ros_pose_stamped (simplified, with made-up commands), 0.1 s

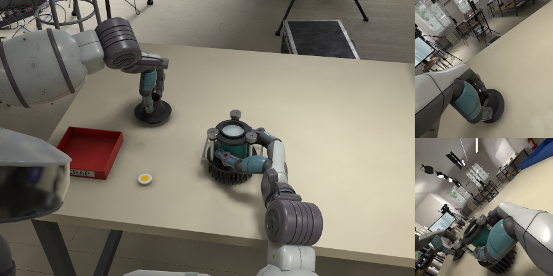R 696 -242 71, 57 80 -20, 82 -58 2, 58, tips 25 19 153, 31 97 154, 6 98 154. L 879 -24 59, -1 0 -100, -99 12 1, 43, tips 23 -25 153, 30 -89 155, 6 -87 154. Base. Camera -39 -234 746, 75 5 -66, 7 -100 0
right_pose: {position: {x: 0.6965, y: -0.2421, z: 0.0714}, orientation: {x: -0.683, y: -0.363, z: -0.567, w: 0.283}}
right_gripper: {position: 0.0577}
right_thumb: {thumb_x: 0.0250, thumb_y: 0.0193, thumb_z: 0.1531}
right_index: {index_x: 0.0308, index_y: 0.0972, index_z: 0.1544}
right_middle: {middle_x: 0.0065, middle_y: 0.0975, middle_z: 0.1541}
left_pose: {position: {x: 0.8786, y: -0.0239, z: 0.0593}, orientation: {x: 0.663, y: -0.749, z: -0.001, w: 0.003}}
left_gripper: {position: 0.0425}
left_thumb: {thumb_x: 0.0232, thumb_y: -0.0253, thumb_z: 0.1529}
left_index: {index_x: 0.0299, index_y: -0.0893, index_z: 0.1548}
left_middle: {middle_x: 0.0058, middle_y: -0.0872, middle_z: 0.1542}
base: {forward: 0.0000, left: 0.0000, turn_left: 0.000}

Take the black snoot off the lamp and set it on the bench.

right_pose: {position: {x: 0.6979, y: -0.2420, z: 0.0615}, orientation: {x: -0.689, y: -0.358, z: -0.560, w: 0.290}}
right_gripper: {position: 0.0432}
right_thumb: {thumb_x: 0.0247, thumb_y: 0.0597, thumb_z: 0.1420}
right_index: {index_x: 0.0290, index_y: 0.0691, index_z: 0.1484}
right_middle: {middle_x: 0.0059, middle_y: 0.0819, middle_z: 0.1504}
left_pose: {position: {x: 0.8800, y: -0.0238, z: 0.0583}, orientation: {x: 0.663, y: -0.749, z: -0.002, w: 0.004}}
left_gripper: {position: 0.0459}
left_thumb: {thumb_x: 0.0232, thumb_y: -0.0233, thumb_z: 0.1530}
left_index: {index_x: 0.0299, index_y: -0.0913, index_z: 0.1548}
left_middle: {middle_x: 0.0058, middle_y: -0.0902, middle_z: 0.1542}
base: {forward: 0.0000, left: -0.0002, turn_left: 0.000}
